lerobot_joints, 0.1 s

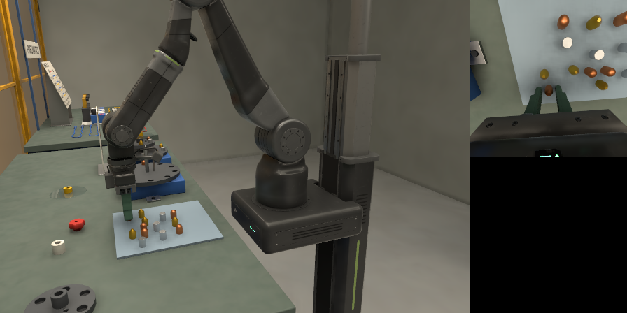R joints -1 39 103 0 38 2, 475 -55 28, 0 0 -100, 0 100 0, 25. Torso joints 480. Base. Camera 503 847 417, -33 -90 -27, -94 34 -2
{"j1.pos": -1.5, "j2.pos": 38.8, "j3.pos": 103.4, "j4.pos": -0.1, "j5.pos": 37.7, "j6.pos": 1.6, "grip.pos": 23, "t1.pos": 479.9, "forward.pos": 0.0, "left.pos": 0.0, "turn_left.pos": 0.0}

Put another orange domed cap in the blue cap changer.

{"j1.pos": -1.4, "j2.pos": 38.8, "j3.pos": 103.3, "j4.pos": -0.1, "j5.pos": 37.8, "j6.pos": 1.5, "grip.pos": 8, "t1.pos": 479.9, "forward.pos": 0.0, "left.pos": 0.0, "turn_left.pos": 0.0}
